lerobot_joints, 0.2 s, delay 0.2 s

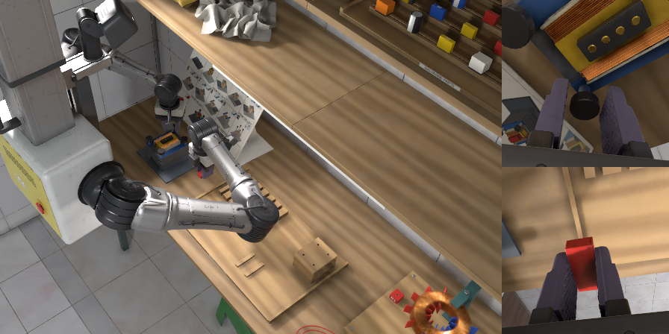R joints 60 30 -76 117 66 -100 84, 416 -81 153, 0 0 -100, -6 -100 0, 20. L joints 76 42 -98 105 75 -76 -73, 488 188 108, 0 0 -100, -66 75 0, 32. Torso joints 387. Base. Camera -344 -1048 1544, 47 47 -74, 73 -68 3
{"right_j1.pos": 60.1, "right_j2.pos": 30.1, "right_j3.pos": -75.5, "right_j4.pos": 116.6, "right_j5.pos": 66.1, "right_j6.pos": -99.6, "right_j7.pos": 84.5, "right_grip.pos": 21, "left_j1.pos": 75.7, "left_j2.pos": 41.8, "left_j3.pos": -97.7, "left_j4.pos": 104.6, "left_j5.pos": 75.1, "left_j6.pos": -76.3, "left_j7.pos": -73.4, "left_grip.pos": 34, "t1.pos": 386.8, "forward.pos": 0.0, "left.pos": 0.0, "turn_left.pos": 0.0}

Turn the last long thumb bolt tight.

{"right_j1.pos": 60.1, "right_j2.pos": 30.1, "right_j3.pos": -75.5, "right_j4.pos": 116.7, "right_j5.pos": 66.1, "right_j6.pos": -99.6, "right_j7.pos": 84.5, "right_grip.pos": 1, "left_j1.pos": 75.7, "left_j2.pos": 43.3, "left_j3.pos": -97.4, "left_j4.pos": 102.9, "left_j5.pos": 75.8, "left_j6.pos": -75.9, "left_j7.pos": -76.6, "left_grip.pos": 34, "t1.pos": 386.8, "forward.pos": 0.0, "left.pos": -0.1, "turn_left.pos": 0.0}
